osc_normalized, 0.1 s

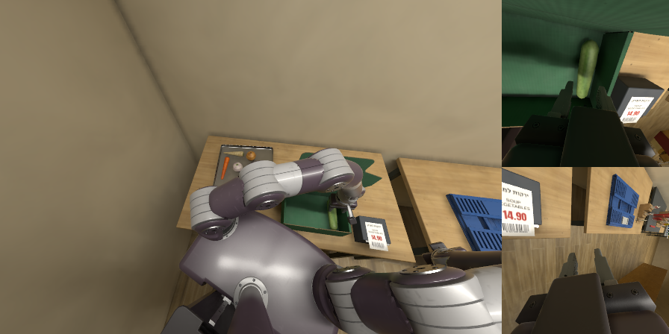R 341 -501 255, 45 -49 -75, 50 -56 66, 34. L 402 -200 111, 7 -17 -98, 34 -92 18, 46. Base. Camera 1 30 884, 44 26 -86, 50 -87 0

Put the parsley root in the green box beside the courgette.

[0.000, 0.000, 0.000, 0.000, 0.000, 0.000, 0.27, -0.063, 0.166, 0.017, 0.068, 0.012, -0.102, 0.03, 0.000, 0.000, 0.000]
